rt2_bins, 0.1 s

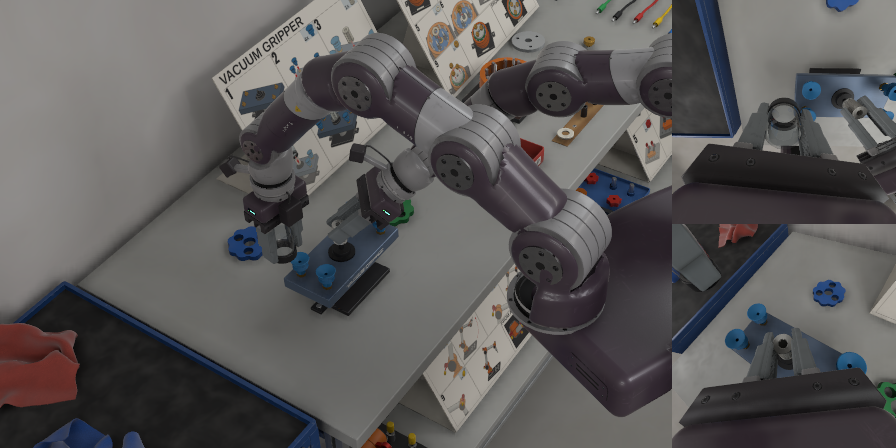R 538 268 132, 33 69 -64, 90 -44 0, 23. L 500 391 192, 1 0 -100, 23 -97 0, 42. Base. Camera -716 896 1432, 66 -33 -68, -51 -86 -8

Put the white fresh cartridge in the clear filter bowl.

0 128 128 125 128 128 128 255 128 128 128 128 128 128 166 128 128 128
